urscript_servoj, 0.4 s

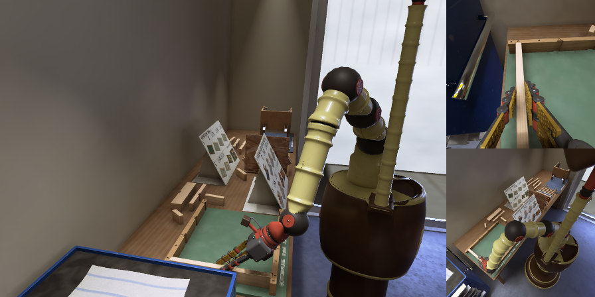R joints -75 54 -2 104 -93 39 -35, 379 624 856, 69 17 -70, 24 -97 1, 18. Torso joints 245. Base. Camera 5 1373 1506, 44 -85 -30, -89 -46 2
servoj([-1.3063, 0.9368, -0.0300, 1.8086, -1.6202, 0.6782, -0.6128])
rq_move(220)
set_torso([0.245])
set_base([0.000, 0.000, 0.0000])

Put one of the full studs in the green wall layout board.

servoj([-1.3066, 0.9449, -0.0269, 1.8022, -1.6255, 0.6783, -0.6057])
rq_move(196)
set_base([0.000, 0.000, 0.0001])
